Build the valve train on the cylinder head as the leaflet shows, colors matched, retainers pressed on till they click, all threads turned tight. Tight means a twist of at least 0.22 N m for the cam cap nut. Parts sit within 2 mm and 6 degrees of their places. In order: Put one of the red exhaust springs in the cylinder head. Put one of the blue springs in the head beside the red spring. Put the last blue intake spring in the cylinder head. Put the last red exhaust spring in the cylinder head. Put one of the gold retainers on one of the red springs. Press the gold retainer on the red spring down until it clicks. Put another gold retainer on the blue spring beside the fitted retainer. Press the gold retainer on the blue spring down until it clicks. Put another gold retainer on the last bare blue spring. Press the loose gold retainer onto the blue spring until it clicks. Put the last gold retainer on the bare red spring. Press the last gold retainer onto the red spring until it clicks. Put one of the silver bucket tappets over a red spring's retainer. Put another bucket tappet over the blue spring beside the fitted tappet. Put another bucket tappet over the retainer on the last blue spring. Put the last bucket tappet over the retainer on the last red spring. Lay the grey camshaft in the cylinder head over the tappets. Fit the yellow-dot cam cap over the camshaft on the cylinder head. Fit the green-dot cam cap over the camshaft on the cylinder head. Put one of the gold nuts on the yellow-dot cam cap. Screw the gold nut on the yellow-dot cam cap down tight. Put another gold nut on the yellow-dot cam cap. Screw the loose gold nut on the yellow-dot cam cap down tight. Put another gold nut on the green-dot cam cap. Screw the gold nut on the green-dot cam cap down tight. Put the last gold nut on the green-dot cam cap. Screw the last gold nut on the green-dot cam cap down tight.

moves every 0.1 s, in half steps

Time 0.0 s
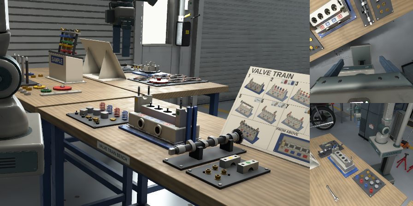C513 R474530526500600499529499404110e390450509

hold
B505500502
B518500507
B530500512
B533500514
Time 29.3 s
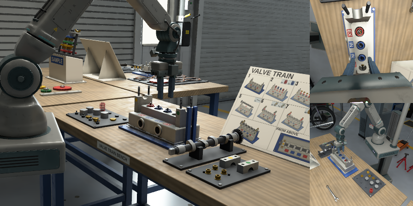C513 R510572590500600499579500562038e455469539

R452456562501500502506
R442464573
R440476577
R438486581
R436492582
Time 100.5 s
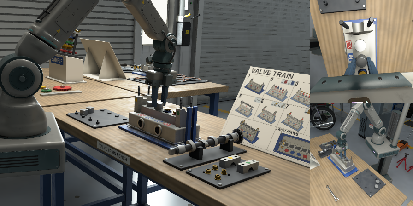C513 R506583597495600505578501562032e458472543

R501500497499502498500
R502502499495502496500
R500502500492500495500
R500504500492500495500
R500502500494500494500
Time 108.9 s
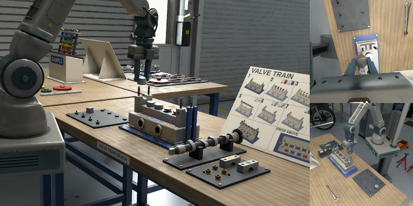C513 R491562604496600504581501558032e443463541

R584518434503496501500
R578532440
R572542446502496499500
R556548457
R536548472500498500500
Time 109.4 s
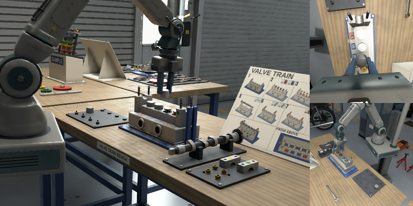C513 R510570589495600505579501561032e455468536

R519542485500498500500
R508532495
R502516499
R498504501
hold
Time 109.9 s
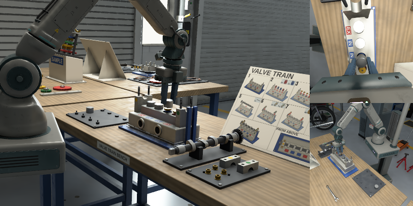C513 R513578586495600505579501562032e459471537

hold
R500510500
R500520500
R500520500
R500516500
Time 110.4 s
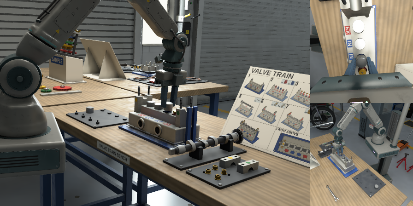C513 R513581586495600505579501562032e460472538

R499510498
R499506498
R501502497
R502500499499500498500
R502502499495500496500
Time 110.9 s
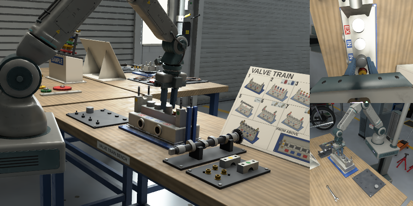C513 R513583586495600505579501562032e461472538

R500502500491500494500
R500504500491500494500
R500502500494500494500
hold
R500500500
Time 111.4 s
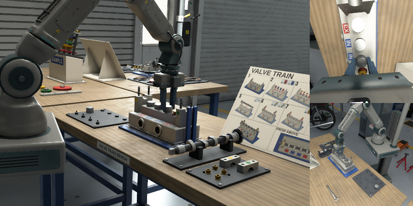C513 R513584586500600499579501562032e459472541

hold
hold
R500502500
R500504500500500500511
hold
hold
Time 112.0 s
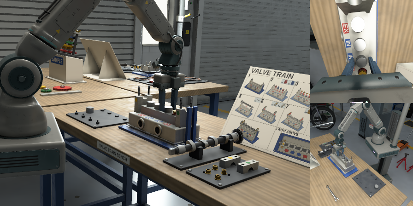C513 R513584586500600499579501562043e459472541

hold
R500496500
R500480500
R498462501
R492452505e475482497
R484448515e471480502
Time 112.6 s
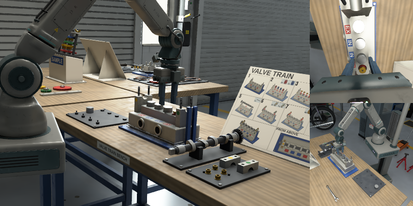C513 R513579587500600499579501562043e456470540

R466448532
R449452547500500500506
R436462560
R430472569
R425484572
